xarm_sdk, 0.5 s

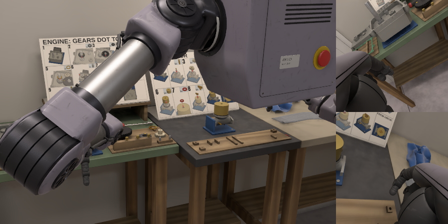R 444 -451 128, 1 4 -100, 78 -62 -2, 37, tips 15 10 116, 24 82 117, 5 44 74, -11 40 66, -27 37 59. L 292 342 117, 0 0 -100, -100 0 0, 96, tips 15 12 123, 26 -105 124, 5 -106 125, -16 -106 122, -40 -102 103. Base. Camera -613 607 597, 82 -48 -32, -50 -87 2
right.set_servo_cartesian([444.2, -450.7, 128.2, -179.0, -2.1, 51.5])
right.set_gripper_position(331)
right.move_thumb(15.4, 10.4, 115.9)
right.move_index(23.9, 82.0, 117.4)
right.move_middle(5.0, 43.6, 73.9)
right.move_ring(-11.3, 40.2, 65.7)
right.move_little(-27.0, 37.4, 59.5)
left.set_servo_cartesian([291.8, 342.0, 117.4, 180.0, -0.1, -90.0])
left.set_gripper_position(850)
left.move_thumb(15.0, 12.0, 123.1)
left.move_index(25.9, -105.4, 124.4)
left.move_middle(5.0, -106.2, 125.3)
left.move_ring(-16.1, -106.3, 121.7)
left.move_little(-39.7, -102.0, 103.2)
base.move(0.0, 0.0, 0.0)

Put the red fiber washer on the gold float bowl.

right.set_servo_cartesian([427.9, -540.0, 58.0, -172.6, -18.3, 59.4])
right.set_gripper_position(144)
right.move_thumb(15.4, 24.6, 108.4)
right.move_index(22.5, 68.1, 109.8)
right.move_middle(5.0, 43.3, 73.3)
right.move_ring(-11.5, 40.2, 65.8)
right.move_little(-27.3, 37.3, 58.9)
left.set_servo_cartesian([291.7, 342.3, 117.5, 180.0, 0.0, -90.0])
base.move(0.1, 0.1, 0.0)
